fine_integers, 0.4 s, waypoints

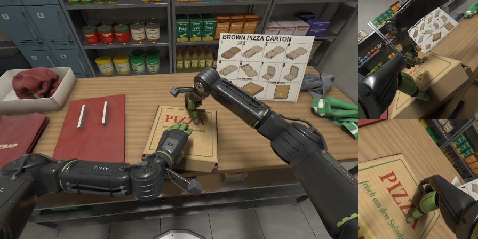R 586 -53 58, -19 -6 -98, 94 29 -20, 71, tips 15 -12 123, 16 105 124, 6 43 74, -10 40 66, -21 39 60. L 403 -14 94, 43 -18 -88, -82 33 -47, 96, tips 15 7 124, 21 -106 124, 4 -107 125, -13 -107 121, -28 -104 102. Base. Head 0 49. Camera 101 1 577, 66 0 -75, 0 -100 0
58636,-5336,5813,-17850,-24297,2489,7092,1530,-1197,12264,1634,10451,12404,642,4339,7432,-977,4035,6584,-2107,3901,5965,40267,-1426,9435,-15745,23372,-5865,9600,1533,728,12440,2129,-10589,12414,391,-10667,12511,-1261,-10676,12133,-2800,-10428,10226,0,0,0,-16,8502

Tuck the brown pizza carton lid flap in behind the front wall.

58781,-5584,6048,-17654,-23810,3219,6389,1615,-1173,12277,1775,9098,12756,640,4339,7442,-984,4028,6495,-2080,3894,5970,38499,-1104,9360,-15487,23437,-5971,8332,1289,-690,12693,2158,-10590,12403,393,-10669,12508,-1256,-10707,12144,-2827,-10413,10261,1,14,2,8,8484
